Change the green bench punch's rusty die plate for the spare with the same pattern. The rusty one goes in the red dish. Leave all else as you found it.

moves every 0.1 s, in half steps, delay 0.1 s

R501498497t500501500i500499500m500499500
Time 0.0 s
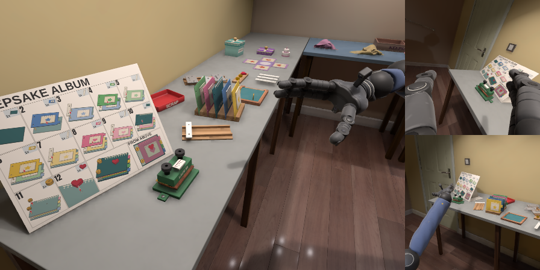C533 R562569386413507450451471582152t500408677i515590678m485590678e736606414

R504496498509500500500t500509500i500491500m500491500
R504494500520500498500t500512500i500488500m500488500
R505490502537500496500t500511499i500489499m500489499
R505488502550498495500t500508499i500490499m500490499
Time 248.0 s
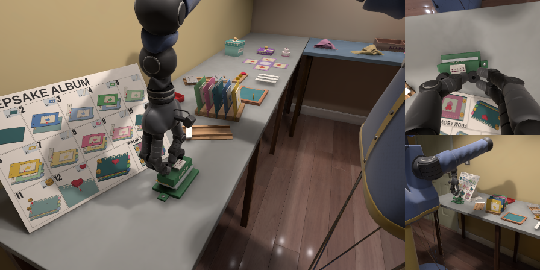C533 R477605380500600500445500416016t500480676i515518677m485518678e516478472

R503498494500600500500e499528510
R502498495501588502500t500503499i500499499m500498499e501492497
R502498495501574502500t500499500i500501500m500501500e500476488
R502496495500526500500t500498500i500502500m500502500
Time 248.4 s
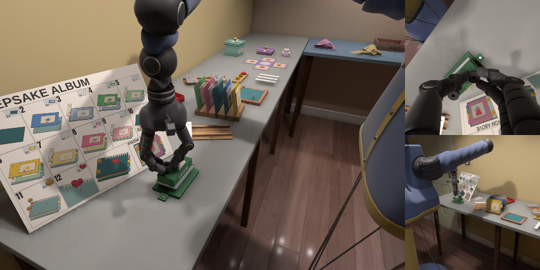C533 R477605380500600500403500477017t500480676i515519677m485519678e516481472

R501496497499472498500t500497500i500503500m500503500
R500494500500428500500t500497500i500504500m500503500
R500494500500408500500i500503500e503470489
R500494500500400500500m500502500
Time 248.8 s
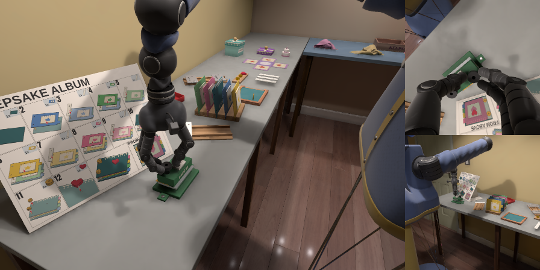C533 R477604380500600500411500454023t500477676i515522677m485522678e516477471

R500496500500402500500t500499500
R499498498500402500500t500499500i500501500m500501500e502476492
R497498499500404500500t500498500e501486493
R498498496499406498500
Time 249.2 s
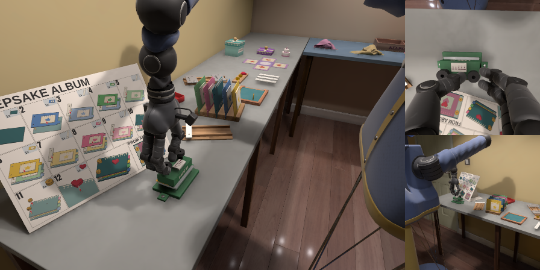C533 R477604380500600500455500410026t500475676i515523677m485524678e517470468

R499498498499406498500
R499496498500404500500
R501498497500402500500e502472483
R500498496500400500500
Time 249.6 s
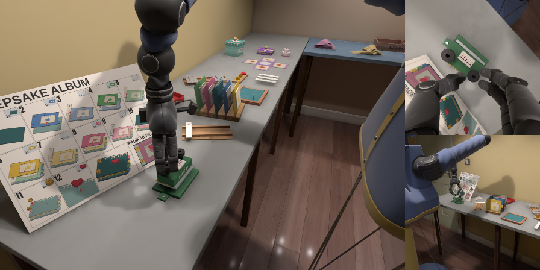C533 R476604380500600500522500402027t500474676i515524677m485524678e517467466

R498498496500400500500e503468480
R498498496500398500500
R501498497500396500500e504468477
R501496497500396500500
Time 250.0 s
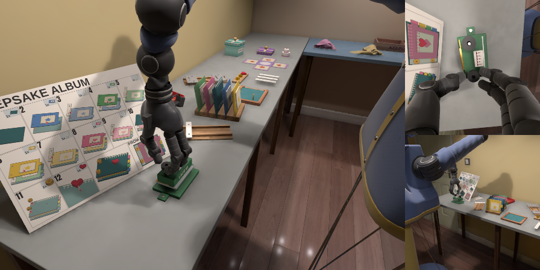C533 R476604380500600500587500450027t500474676i515524677m485524678e518460461

R501496497500396500500e504468477
R500498496500396500500
R501498493499396498500e503470471
R502498495499396498500
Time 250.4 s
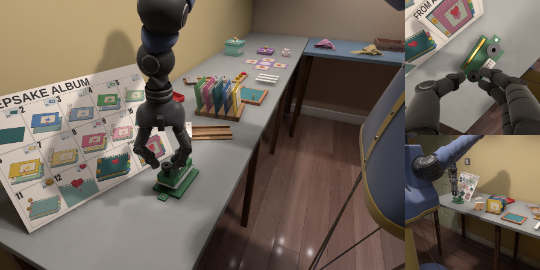C533 R476604380500600500597500523028t500474676i515524677m485524678e518453456

R503496496500396500500e506468474
R504498498498394501500e506466469
R503498496500396500500
R503498496500396500500
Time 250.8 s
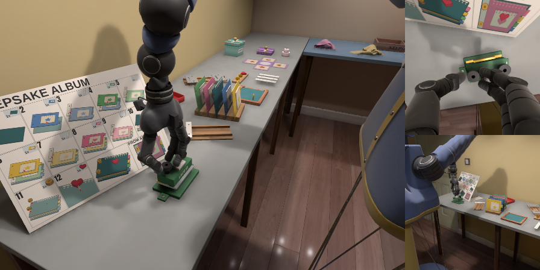C533 R476604379500600500555500584028t500474676i515524677m485524678e520445449

R504498498499396498500e506472465
R504496498499396498500
R504498498500396500500
R504498498500396500500
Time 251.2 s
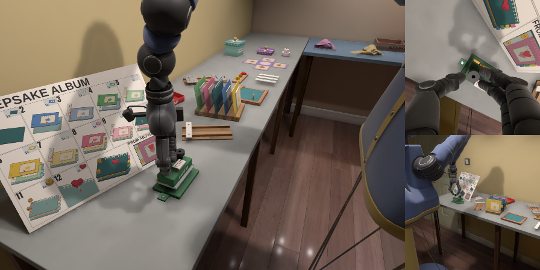C533 R476604379500600500483500599028t500474676i515524677m485524678e521438441

R504498498499396498500e507474462
R503500501499396498500
R502500499500404500500t500504500i500496500m500495500e500492484
R502500499500418500500e497506506
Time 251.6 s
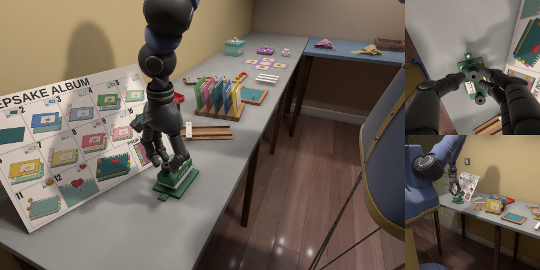C533 R477604379500600500426500567028t500474676i515524677m485524678e523432433

R502500499500442500500t500504500
R502500499500472500500i500499500
Rt500510497i500493498m500493498
Rt500517493i500488495m500488495
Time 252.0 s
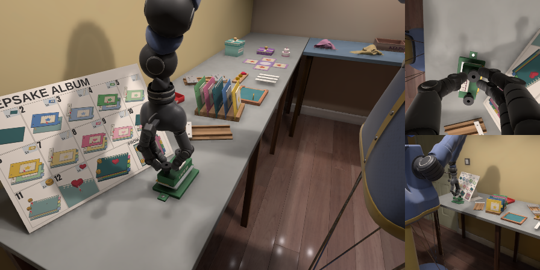C533 R477604380500600500404500530020t500478676i515521678m485519678e523432433

Rt500515494i500488496
Rm500488496
R499498498500504500500t500512496m500490497
R500498496500528500500i500490497
